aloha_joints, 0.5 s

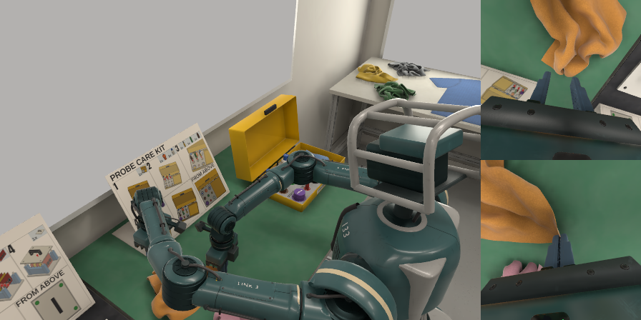R joints 89 -7 -99 71 90 -82 68, 439 114 837, 2 -1 -100, 18 -98 1, 2. L joints 96 30 -99 63 98 -86 -140, 592 221 903, 1 -1 -100, -14 99 -1, 36. Torso joints 323. Base. Camera -57 705 1753, 49 -67 -56, -81 -59 0
[1.679, 0.526, -1.734, 1.104, 1.707, -1.503, -2.438, 0.33, 1.548, -0.126, -1.719, 1.244, 1.570, -1.432, 1.193, 0.01, 0.323, 0.000, 0.000, 0.000]

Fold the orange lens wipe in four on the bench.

[1.642, 0.456, -1.764, 1.097, 1.707, -1.443, -2.378, 0.33, 1.556, -0.078, -1.718, 1.346, 1.573, -1.441, 1.138, 0.00, 0.323, 0.000, 0.000, 0.000]
